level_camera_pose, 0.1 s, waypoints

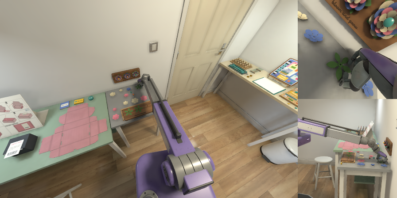R -98 816 867, 0 100 0, -53 0 85, 12, tips 18 26 104, 17 69 106, 7 36 87, -8 31 78, -18 32 70. Base. Camera 816, 0 77 64, 100 0 0
R475704467500600500447500585012t500500500i500500500m500500500r500500500l500500500 B500500500

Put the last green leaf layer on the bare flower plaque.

R475705467500600500447500585004t500505500i501495499r500500499l501501500 B500499500
